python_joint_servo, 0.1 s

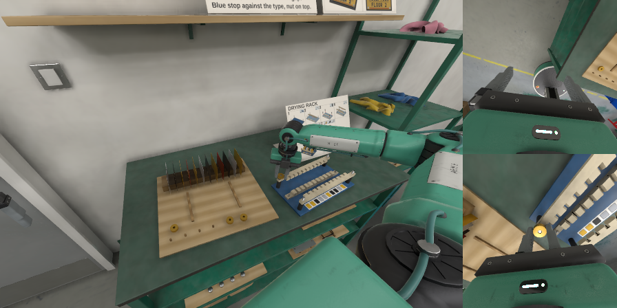R joints 73 84 -84 108 -95 80 71, 472 -508 87, 0 1 -100, -72 -69 0, 27. L joints 99 55 -87 107 98 -98 53, 553 288 264, 0 0 -100, 0 -100 0, 110. Torso joints 622. Base. Head -32 38. Camera 127 -46 626, 67 -41 -62, -53 -85 0
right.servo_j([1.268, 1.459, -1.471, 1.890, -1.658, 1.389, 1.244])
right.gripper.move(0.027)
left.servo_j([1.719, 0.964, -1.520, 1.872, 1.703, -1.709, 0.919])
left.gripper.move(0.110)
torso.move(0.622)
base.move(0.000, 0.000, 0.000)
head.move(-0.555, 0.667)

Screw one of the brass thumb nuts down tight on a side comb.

right.servo_j([1.335, 1.455, -1.543, 1.887, -1.657, 1.386, 1.754])
right.gripper.move(0.015)
left.servo_j([1.719, 0.964, -1.521, 1.871, 1.703, -1.708, 0.919])
